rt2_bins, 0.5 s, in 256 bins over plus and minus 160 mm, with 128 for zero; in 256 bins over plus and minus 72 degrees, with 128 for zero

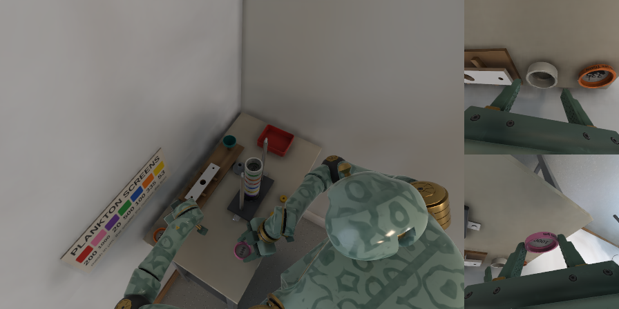R 323 115 77, 17 51 -84, -94 33 0, 57. L 576 231 49, 53 5 -85, -11 99 0, 72. Base. Camera 116 291 1051, 46 -30 -83, -57 -82 -1

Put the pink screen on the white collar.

0 159 86 202 128 128 101 135 128 128 128 128 128 128 87 128 128 128
